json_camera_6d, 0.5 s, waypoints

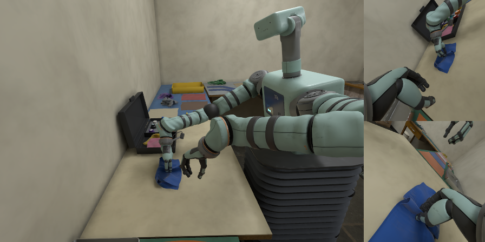R -57 225 871, 4 93 37, -1 37 -93, 0, tips 13 31 105, 17 43 105, 4 42 105. L 40 169 604, 4 92 38, 86 15 -48, 22, tips 13 -22 104, 17 -57 105, 4 -57 105. Base. Camera 548, -4 -93 -38
{"right": {"position": [-0.057, 0.225, 0.871], "rotation": [0.999, -0.035, -0.028, -0.013, 0.369, -0.929], "gripper": 0.000, "thumb": [0.013, 0.031, 0.105], "index": [0.017, 0.043, 0.105], "middle": [0.004, 0.042, 0.105]}, "left": {"position": [0.040, 0.169, 0.604], "rotation": [0.500, -0.348, 0.793, 0.865, 0.154, -0.478], "gripper": 0.022, "thumb": [0.013, -0.022, 0.104], "index": [0.017, -0.057, 0.105], "middle": [0.004, -0.057, 0.105]}, "base": [0.000, 0.000, 0.000]}

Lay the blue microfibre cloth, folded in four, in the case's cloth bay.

{"right": {"position": [-0.058, 0.213, 0.867], "rotation": [0.999, -0.034, -0.027, -0.012, 0.377, -0.926], "gripper": 0.000, "thumb": [0.019, 0.070, 0.079], "index": [0.015, 0.016, 0.088], "middle": [0.005, 0.027, 0.096]}, "left": {"position": [0.040, 0.169, 0.604], "rotation": [0.500, -0.348, 0.793, 0.865, 0.154, -0.478], "gripper": 0.022, "thumb": [0.013, -0.022, 0.104], "index": [0.017, -0.057, 0.105], "middle": [0.004, -0.057, 0.106]}, "base": [0.000, 0.000, 0.000]}
